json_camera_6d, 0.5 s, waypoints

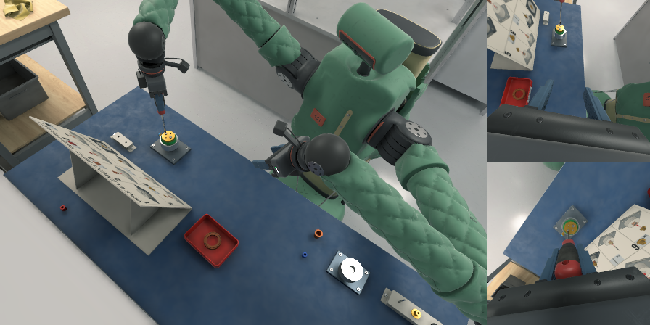R -256 -183 910, -8 56 82, 33 80 -51, 32. L 60 -15 779, -52 0 86, 72 -54 43, 58. Base. Camera 900, 8 -56 -82
{"right": {"position": [-0.256, -0.183, 0.910], "rotation": [0.941, -0.226, 0.251, 0.326, 0.797, -0.509], "gripper": 0.032}, "left": {"position": [0.060, -0.015, 0.779], "rotation": [-0.457, -0.844, -0.279, 0.724, -0.536, 0.435], "gripper": 0.058}, "base": [0.000, 0.000, 0.000]}

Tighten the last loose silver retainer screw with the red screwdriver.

{"right": {"position": [-0.256, -0.184, 0.911], "rotation": [0.142, -0.812, 0.566, 0.986, 0.166, -0.008], "gripper": 0.000}, "left": {"position": [0.060, -0.015, 0.779], "rotation": [-0.457, -0.844, -0.280, 0.724, -0.536, 0.435], "gripper": 0.058}, "base": [0.000, 0.000, 0.000]}
